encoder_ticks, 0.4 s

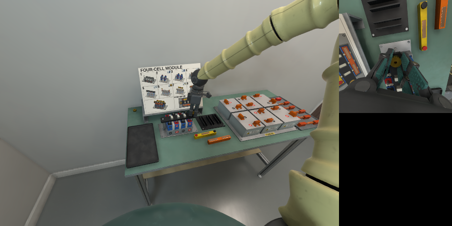R joints 143 26 17 111 -44 -45 146, 699 -257 123, 0 1 -100, -92 38 0, 22. Torso joints 620. Base. Camera 134 -14 628, 75 -12 -65, -16 -99 0
3672,2339,2237,3306,1544,1537,3706,22,620,0,0,2048

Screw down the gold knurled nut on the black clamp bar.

3692,2275,2175,3308,1642,1583,3942,0,619,0,0,2048
